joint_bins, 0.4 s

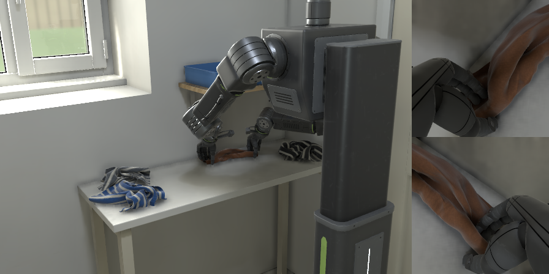R joints 21 19 -33 82 1 -63 49, 565 -178 816, 1 3 -100, 97 -25 0, 26, tips 13 20 104, 18 58 106, 4 59 106, -10 59 102, -24 61 92. L joints 47 7 -69 53 25 -41 43, 613 0 813, 0 -7 -100, -97 24 -2, 26, tips 12 -20 104, 18 -58 106, 3 -59 105, -10 -60 102, -23 -61 92. Torso joints 823. Base. Camera -828 902 1420, 82 -50 -29, -53 -85 -3

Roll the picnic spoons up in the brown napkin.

128 128 128 128 128 128 128 55 128 131 128 128 124 127 128 124 127 128 123 128 128 123 128 128 128 128 128 128 128 128 49 128 124 128 128 134 128 128 132 128 128 133 128 128 132 128 128 128 128 128
